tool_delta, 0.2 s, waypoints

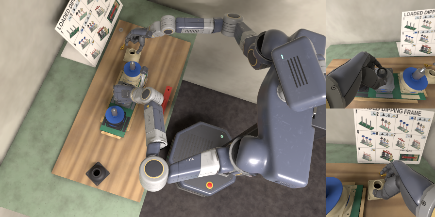R -31 1242 748, -30 87 -40, -79 0 61, 35, tips 15 12 124, 15 82 126, 6 43 74, -10 40 66, -22 39 60. L -61 1158 493, -1 87 50, 100 -1 4, 19, tips 15 -23 124, 15 -69 125, 6 -45 63, -11 -43 56, -22 -42 51. Base. Camera 1343, 9 94 32, 100 -10 0

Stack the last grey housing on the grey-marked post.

R500500500500500500501t500499500i500500500m500500500r500500500l501500500 L498500500500500500485t502482496i502517495m500500500r500500500l501501501 B500500500
